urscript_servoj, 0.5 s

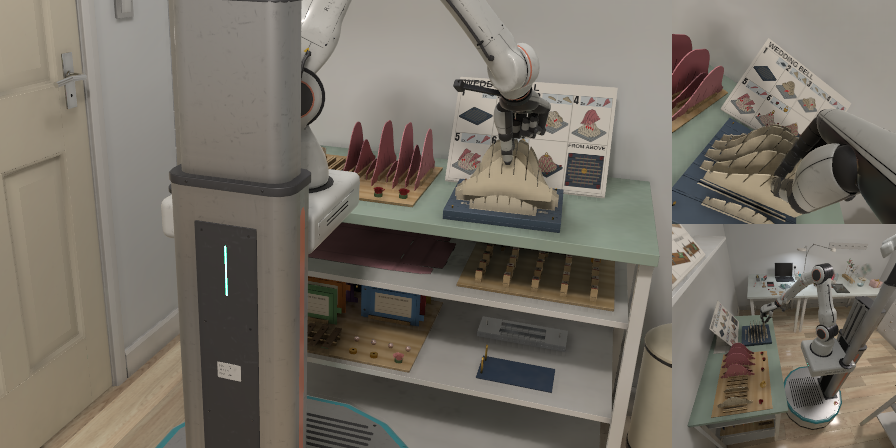R joints 62 17 121 65 46 -131, 455 -386 921, 20 -2 -98, 98 -8 20, 0, tips 21 56 176, 24 74 178, 9 64 89, -14 60 79, -31 59 72. Torso joints 513. Base. Camera -1278 -541 1372, 89 29 -35, 32 -95 2
servoj([1.0734, 0.3001, 2.1100, 1.1424, 0.8086, -2.2925])
rq_move(255)
set_thumb([0.021, 0.056, 0.176])
set_index([0.024, 0.074, 0.178])
set_middle([0.009, 0.064, 0.089])
set_ring([-0.014, 0.060, 0.079])
set_little([-0.031, 0.059, 0.072])
set_torso([0.513])
set_base([0.000, 0.000, 0.0000])

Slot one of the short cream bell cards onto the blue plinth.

servoj([1.0713, 0.3023, 2.1170, 1.1578, 0.8039, -2.3077])
set_thumb([0.022, 0.067, 0.173])
set_index([0.025, 0.064, 0.174])
set_ring([-0.014, 0.061, 0.079])
set_little([-0.030, 0.059, 0.073])
set_base([0.000, 0.000, -0.0003])
